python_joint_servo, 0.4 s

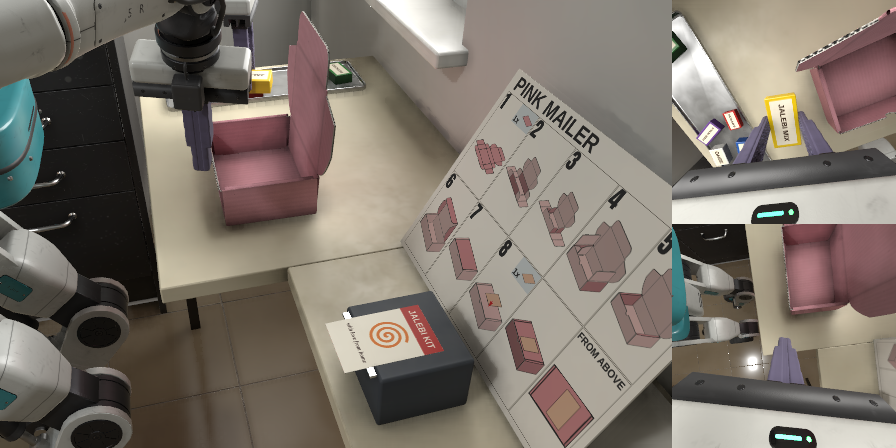R joints 134 62 -123 121 120 -74 -24, 371 -211 172, 0 28 -96, 96 -26 -7, 0. L joints 84 38 -76 95 86 -101 40, 489 187 106, 0 1 -100, -28 -96 -1, 51. Torso joints 268. Base. Camera 337 -970 607, 22 78 -59, 96 -27 1
right.servo_j([2.334, 1.091, -2.151, 2.114, 2.090, -1.283, -0.417])
right.gripper.move(0.000)
left.servo_j([1.469, 0.666, -1.328, 1.654, 1.497, -1.760, 0.692])
left.gripper.move(0.051)
torso.move(0.268)
base.move(0.000, 0.000, 0.000)

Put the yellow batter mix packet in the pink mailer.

right.servo_j([2.333, 1.092, -2.153, 2.116, 2.087, -1.281, -0.417])
left.servo_j([1.475, 0.427, -1.331, 1.598, 1.483, -1.777, 1.038])
left.gripper.move(0.046)
